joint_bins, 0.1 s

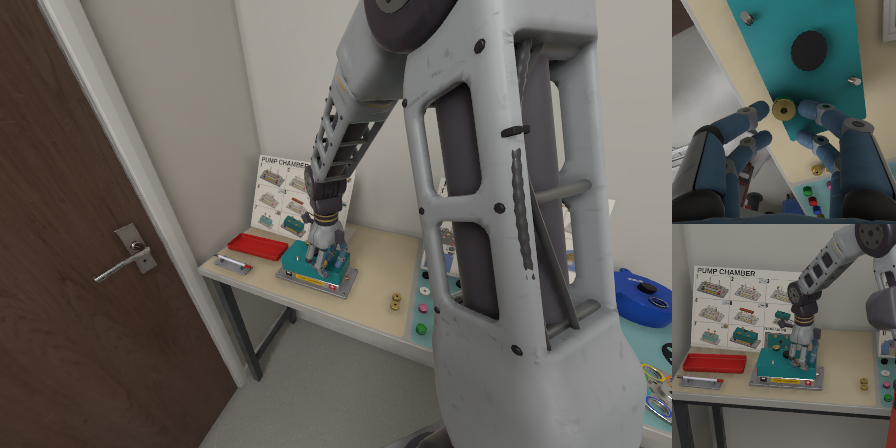R joints -5 22 118 0 41 65, 750 37 100, 0 0 -100, 50 -87 0, 29, tips 19 -22 146, 18 23 146, -18 22 146, -18 -22 146. Torso joints 410. Base. Head -18 33. Camera 296 162 541, 80 -26 -54, -31 -95 0

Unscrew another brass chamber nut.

127 128 129 130 127 174 60 128 128 128 128 128 128 128 128 128 128 128 128 128 128 128 128 128 128
